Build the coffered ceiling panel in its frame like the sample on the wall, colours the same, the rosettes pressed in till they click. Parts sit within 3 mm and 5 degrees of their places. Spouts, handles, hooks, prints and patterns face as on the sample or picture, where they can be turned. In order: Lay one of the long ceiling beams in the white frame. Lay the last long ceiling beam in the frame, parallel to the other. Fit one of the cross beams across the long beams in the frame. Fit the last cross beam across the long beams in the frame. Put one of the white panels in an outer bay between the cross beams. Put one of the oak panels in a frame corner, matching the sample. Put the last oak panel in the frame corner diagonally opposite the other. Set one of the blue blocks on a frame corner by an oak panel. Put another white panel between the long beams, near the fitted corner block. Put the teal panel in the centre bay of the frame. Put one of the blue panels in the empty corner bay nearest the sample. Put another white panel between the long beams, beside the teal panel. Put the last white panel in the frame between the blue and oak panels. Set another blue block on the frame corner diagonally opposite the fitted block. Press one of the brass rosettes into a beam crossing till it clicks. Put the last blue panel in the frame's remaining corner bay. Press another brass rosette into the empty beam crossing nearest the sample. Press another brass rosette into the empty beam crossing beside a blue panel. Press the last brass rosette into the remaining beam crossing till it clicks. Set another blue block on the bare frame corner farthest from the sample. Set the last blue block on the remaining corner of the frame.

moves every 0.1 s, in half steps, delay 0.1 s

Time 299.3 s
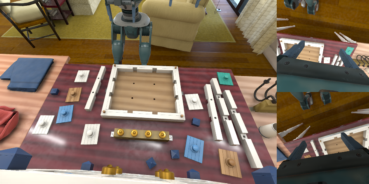C557 R480586414500600500599500486110e405540426 L553569414500600499599499486110e600520473

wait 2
L504500499500498502500
L512502498498494502500
L521502497497488504500
L529504496497484506500
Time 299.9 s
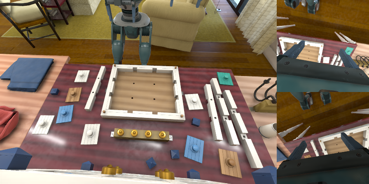C557 R480586414500600500599500486110e405540426 L555569413499600498600501490110e601522474

L533508494497482508500
L537512493499478510500
L539516493499476510500
L540520491498476512500
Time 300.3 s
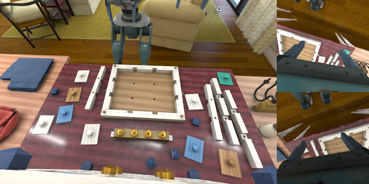C557 R480586414500600500599500486110e405540426 L563571412492600496600508506110e606531477

L536526489500476512500e524560505
L530534486502476512500e521564495
L522540483504478513500e520570488
L515542480505480511500e515570480
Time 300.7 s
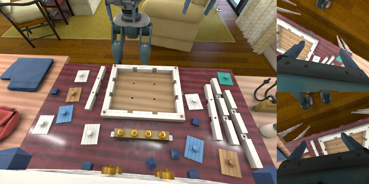C557 R480586414500600500599500486110e405540426 L570578409483598495596518523110e611545477

L505544474507482509500e510568469
L496544471507486507500e505564458
L486542468507490505500e500556452
L478536465506492501500e493548445
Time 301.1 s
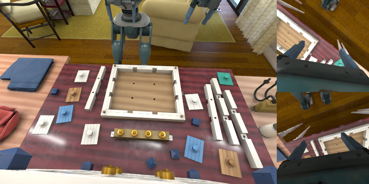C557 R480586414500600500599500486110e405540426 L569587403477597498591522534110e612558469

Re502500500 L472532464506494497500e488538440
L469526462505496495500e486530438
L465518461503498490500e482518435
L466514463504498488500e480508437
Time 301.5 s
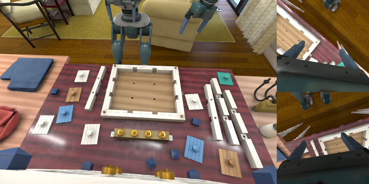C557 R480586414500600500599500486110e405540426 L563593395481598501591517538110e609565455

L470506468502498486500e479498445
L474502470500500486500e478492449
L477498473498500486500e480488455
L483496476498498486500e483488463
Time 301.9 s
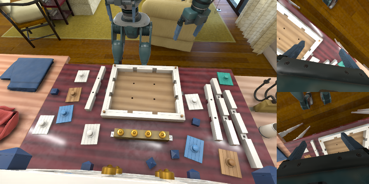C557 R480586414500600500599500486110e405540426 L557594388491600502592507539110e604564445

Re500502500 L486494480498498488500e484486470
L488494484497500490500e487488478
L493496489499500492500e490492485
L495498495e495496491
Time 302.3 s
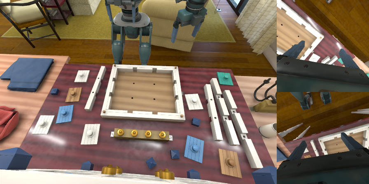C557 R480586414500600500599500486110e405540426 L555593385499600500592500540110e601561439

Le498498498
L500500500498500500500
hold
L500500500500500500500
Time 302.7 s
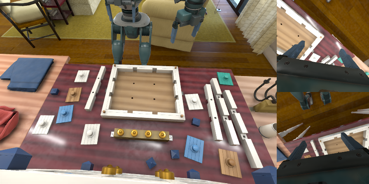C557 R480586414500600500599500486110e405540425 L554593385500600500592500540110e601561439

hold
R500508500e500508500 L500510500e500508500
R500524500e500524500 L500526500e500524500
R500542500e500538500 L500540500e500536502
R500550500e500544500 L500548500e502542502
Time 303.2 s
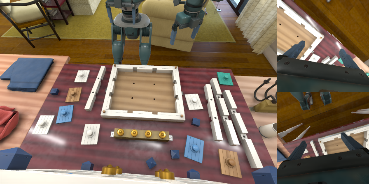C557 R480591414500600500599500486110e405544425 L554598385500600500592500540110e601565439

R500550500e500546500 L500550500e502544502
R500544500e500544500 L500544500e500546500
R500530500e502536502 L500530500e498540498
Re500518502
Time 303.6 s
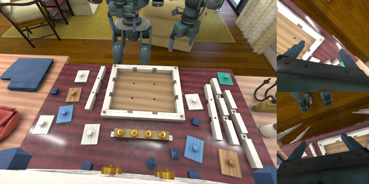C557 R480600414500600500599500486110e405553426 L554607385500600500592500540110e601574439

R500500500
L500498500
hold
hold
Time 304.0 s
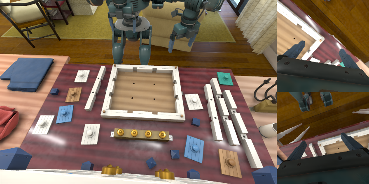C557 R480600414500600500599500486110e405554426 L554607385500600500592500540110e601575439

hold
B502503497
B505507492
B509512487
B512517482
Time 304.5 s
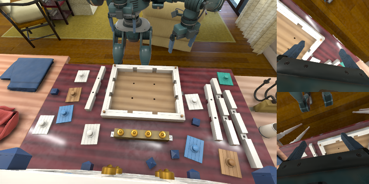C557 R480600413500600500599500485110e406554425 L554607382500600500592500538110e602575434

B515522478
B518526473
B520529470
B522531467
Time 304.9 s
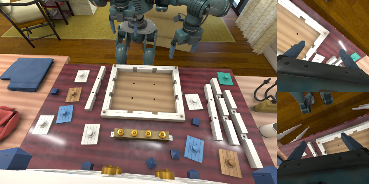C557 R482600405500600500598500478110e409554422 L554607369500600500595500532110e606575416

B524533464
B526535462
B527537461
B527537461
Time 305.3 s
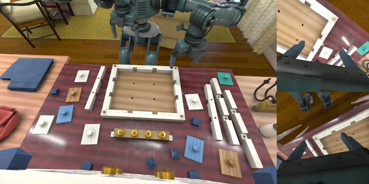C557 R484600393500600500595500467110e414554417 L552607349500600500598500522110e608575390

B527537460
B526536461
B525534463
B523532466
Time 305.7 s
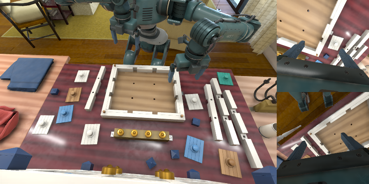C557 R485600379500600500590500457110e418554412 L547607328500600500600500510110e608575362

B521530469
B519527472
B517523475
B513519480
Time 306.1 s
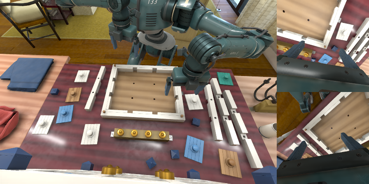C557 R485600368500600500586500449110e421554407 L542607312500600500600500501110e605575342

B510514485
B506509490
B503504495
hold
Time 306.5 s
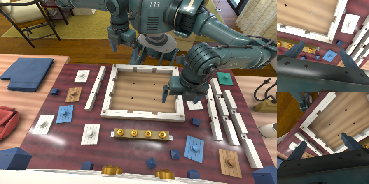C557 R484600364500600500584500445110e421554406 L539607305500600500600500497110e604575334

hold
hold
hold
R482512496500496500460 L520506499500500500460
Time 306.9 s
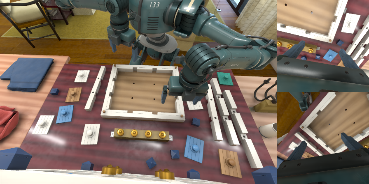C557 R484600364500600500584500445110e421554406 L539607305500600500600500497110e604575334

R463528491500490500460 L543514496500500500460
R440546484500484500460 L572524491500500500460
R420558477500478500460 L594532488500500500460
R409566474500474500460 L609536486500500500460
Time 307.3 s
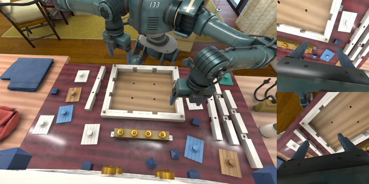C557 R474607361501600500588499453082e414561410 L550611304500600500600500497084e614576342

R405570473500474500460 L613536487500500500460
R404572475500474500500 L615536487
R406574476500474500500 L615536487
R412574476500474500500 L617538485498498500500
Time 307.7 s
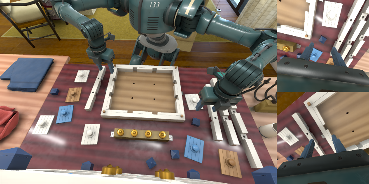C557 R454622356501600500596499471046e407571416 L574619301500600500600500497048e627576356

R422574480500476502500 L615538485
R444564485500482502500 L615538487
R469548492500486500500 L613538487e520498535
R486524496 L608542488e514504528
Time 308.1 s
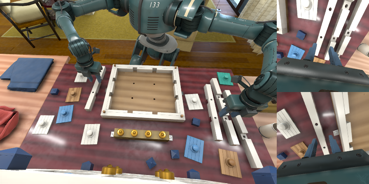C557 R440637352501600501599499486038e405578418 L599627298500600499600500497039e633574366

R496508497 L598546489
L572544491
L543538496
L518522498
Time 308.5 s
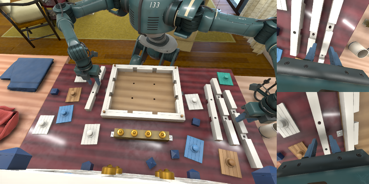C557 R439639351501600500599499488038e405579419 L617636296499600500600501497039e634575369

hold
hold
hold
hold
L498518500500498498500
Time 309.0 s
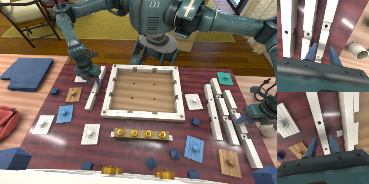C557 R439639351501600500599499488038e405578418 L619638295500600499600500497039e634575369

L496536499
L496540499
L498530500500500500461
L500516500
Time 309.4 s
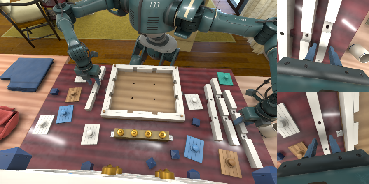C557 R439639351501600500599499488038e405578418 L618644295501600500600499498039e633575367

hold
hold
L500500500
hold
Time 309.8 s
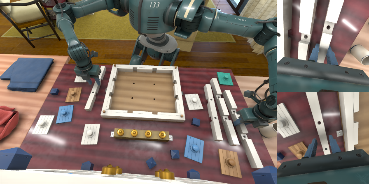C557 R439639351501600500599499488038e405578418 L618646295501600500600499498024e633575367

L500496500
L498478500
L494454501
L471432508
L441422516500502500500
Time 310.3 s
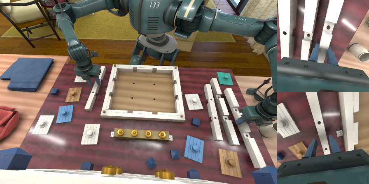C557 R439639351501600500599499488038e405578418 L616637296501600499600499498024e634574368

L412438527500510500500
L391462534500522500500
L380484537502536502500
L378496536502548502500
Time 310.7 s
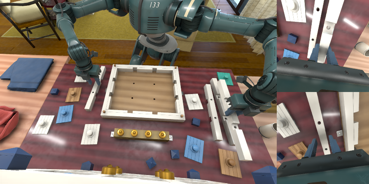C557 R439639351501600500599499488038e405578418 L594628302501600499599499483024e633574367

L376500538502556502500
L378500538500560500500
L378500538500560500500
L378500536500560502500
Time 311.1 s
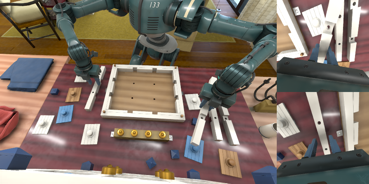C557 R439639351501600500599499488038e405578418 L568628310501600499583499444024e627576356

L378500536500560502500
L378500536500560502500e435510425
L378500536502558502500e425508426
L378500536500558502500e415506428
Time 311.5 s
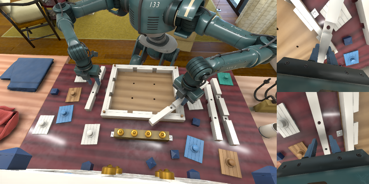C557 R439638351501600500599499488038e405578418 L542628318499600499550499414024e613579341

L378502538500560500500e402510431
L378502536500558502500e393506438
Re500494500 L384506535500552502500e394510450
L397510531500544502500e398512462
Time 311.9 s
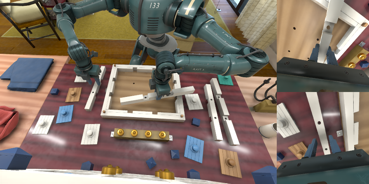C557 R439639351501600500599499488038e405578418 L516629326499600499510499401024e591581328

L426520523500530502500e426514478
L458528513500516502500e459516491
L483518506502506502500e482506498
hold
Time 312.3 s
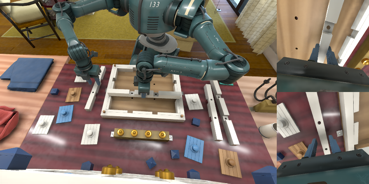C557 R439639351501600500599499488038e405577418 L505633329498600500495500400024e580583325

L500500500500500500500
hold
hold
L500500502
L500502502
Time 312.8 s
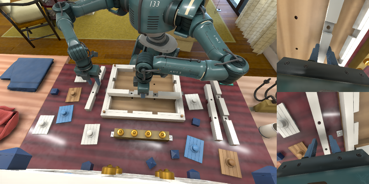C557 R439639351501600500599499488038e405577418 L505634330498600500495500400024e580583325

L500506502
L500508502
L502510500
L504508501
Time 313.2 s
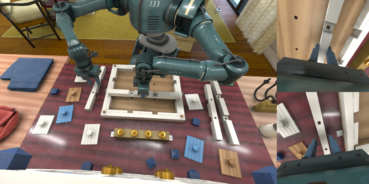C557 R439639351501600500599499488038e405577418 L505635330498600500495500400024e580584325

L504508501
L502508500498500500500
L502510500
L502510500500500498500
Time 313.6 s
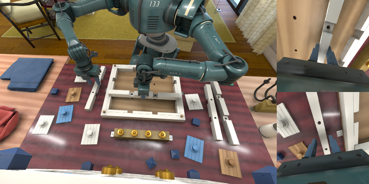C557 R439639351501600500599499488038e405577418 L505637330498600499495499400024e581585325

L500512498501500496500
L500512498
L500510500
L500510500
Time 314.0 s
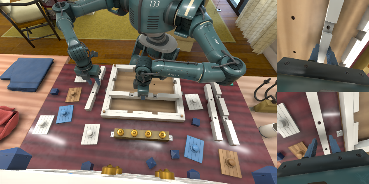C557 R439639351501600500599499488038e405577418 L505639330500600499495499400024e580586325

L500512500
L500512500
L500510498
L500510498
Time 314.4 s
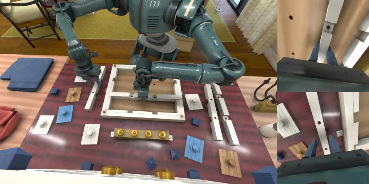C557 R439639351501600500599499488038e405577418 L505642330500600499495499400024e580587325

hold
hold
L500502500500500500510
hold
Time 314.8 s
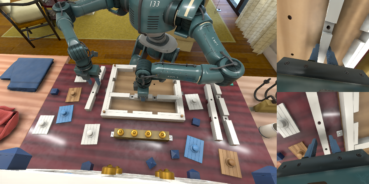C557 R439639351501600500599499488038e405577418 L505643330500600499495499400024e580587325

hold
hold
L500496500
L500480500
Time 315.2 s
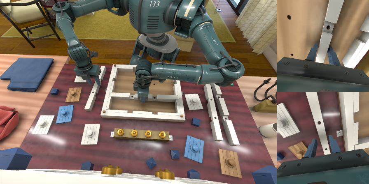C557 R439639351501600500599499488038e405577418 L505643330500600499495499400034e580587325

L504462499
L519458496500494500500
L539464495500488500505
L572476491500474500500
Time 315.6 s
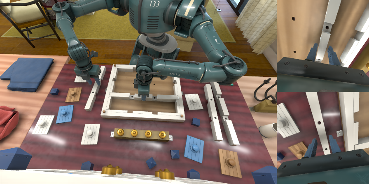C557 R439639351501600500599499488038e405577418 L508636329500600499498499400034e584584326

L603484487500460498500
L619492483500450498500
L623496484500444500500
L623500484500440500500
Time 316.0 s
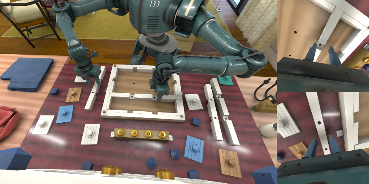C557 R439639351501600500599499488038e405577418 L529633326500600499528499404039e607581336

L625500484500440500500
L625500482500442500500
L625500482500440500500e578480595
L623500482500440498500e564486593
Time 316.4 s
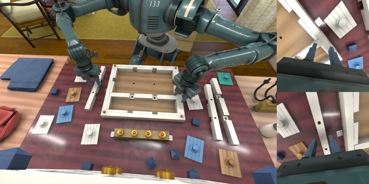C557 R439639351501600500599499488038e405577418 L556633323500600499566499425039e627576356

L625500482500440498500e554490594
L625500484500442500500
L623502484500442500500
L619506483500444500500
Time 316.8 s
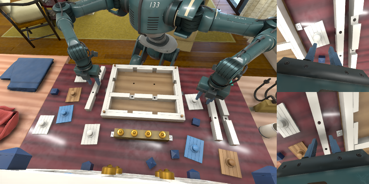C557 R439638351501600500599499488038e405578418 L583633319500600499592500461039e637573375

L611512482500452498500
L586520487500464498500
L555526493500478498500
L525518497500490500500
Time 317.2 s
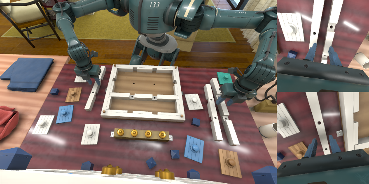C557 R439639351501600500599499488038e405578418 L604636317500600499600500492039e639571383

hold
L500500500
hold
L498502500
L498520500e499508494
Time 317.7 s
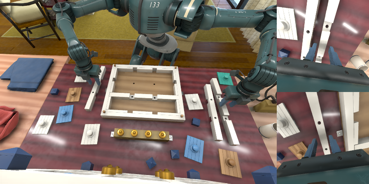C557 R439639351501600500599499488038e405578418 L606638316500600499600500494039e639571383

L498536500
L500538500
L500532500500498498462
L500518500
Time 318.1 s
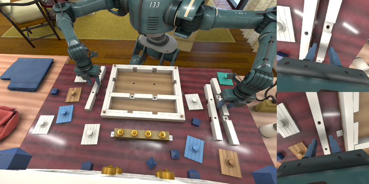C557 R439639351501600500599499488038e405578418 L606644316500600500600500494038e638572381

hold
hold
L500496500
L500480500
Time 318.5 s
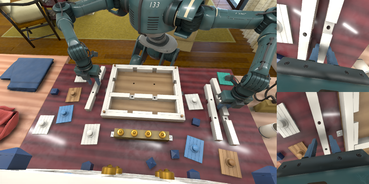C557 R439639351501600500599499488038e405578418 L606646316501600500600499495024e638572381

L494458501
L477436509
L453424518500502500500
L428436529500510500500e501508496
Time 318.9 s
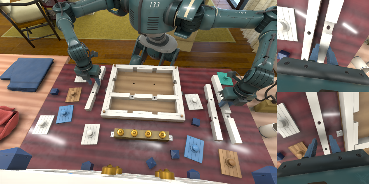C557 R439639351501600500599499488038e405578418 L603636318501600499600499495024e639571383

L405458536500520502500
L394480540500534500500
L392492542500546500500
L392500542500554500500
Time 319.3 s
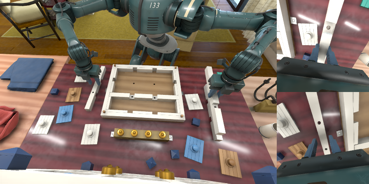C557 R439638351501600500599499488038e405578418 L582628325501600498597498476024e636573375

L392500542502558502500
L392500542502558502500
L392500542500558502500
L391500544500558500500
